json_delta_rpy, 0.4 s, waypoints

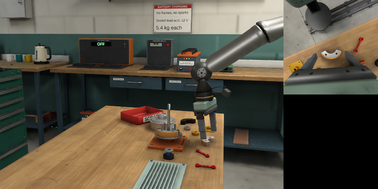R 456 29 46, -17 5 -98, 31 95 0, 93. Camera 418 1104 406, 26 -94 -21, -96 -27 0

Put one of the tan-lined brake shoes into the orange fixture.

{"arm": {"position": {"x": 0.4, "y": 0.9, "z": -28.9}, "rotation": {"roll": 0.2, "pitch": 0.1, "yaw": 0.5}}}
